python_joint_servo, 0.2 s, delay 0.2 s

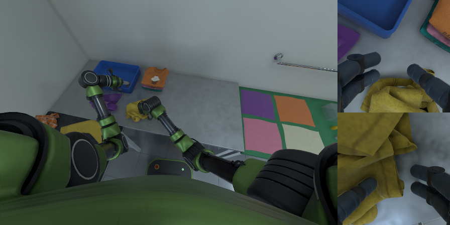R joints -45 17 89 14 -65 162, 456 199 27, 0 5 -100, -47 -88 -4, 39, tips 0 -29 146, 12 28 147, -12 28 146. L joints 28 15 113 54 -102 95, 582 355 178, 47 0 -88, 27 -95 14, 31, tips 0 25 145, 12 -24 147, -12 -24 146. Torso joints 598. Base. Head 5 62. Camera 97 8 784, 47 4 -88, 9 -100 0
right.servo_j([-0.792, 0.295, 1.549, 0.236, -1.136, 2.834])
right.gripper.move(0.039)
right.move_thumb(0.000, -0.029, 0.146)
right.move_index(0.012, 0.028, 0.147)
right.move_middle(-0.012, 0.028, 0.146)
left.servo_j([0.489, 0.257, 1.973, 0.941, -1.783, 1.650])
left.gripper.move(0.031)
left.move_thumb(0.000, 0.025, 0.145)
left.move_index(0.012, -0.024, 0.147)
left.move_middle(-0.012, -0.024, 0.146)
torso.move(0.598)
base.move(0.000, 0.000, 0.000)
head.move(0.089, 1.083)

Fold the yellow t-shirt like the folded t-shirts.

right.servo_j([-0.794, 0.299, 1.541, 0.234, -1.132, 2.834])
right.gripper.move(0.028)
right.move_thumb(0.000, -0.023, 0.146)
right.move_index(0.012, 0.023, 0.147)
right.move_middle(-0.012, 0.023, 0.146)
left.move_thumb(0.000, 0.025, 0.146)
left.move_index(0.012, -0.024, 0.146)
left.move_middle(-0.012, -0.023, 0.146)
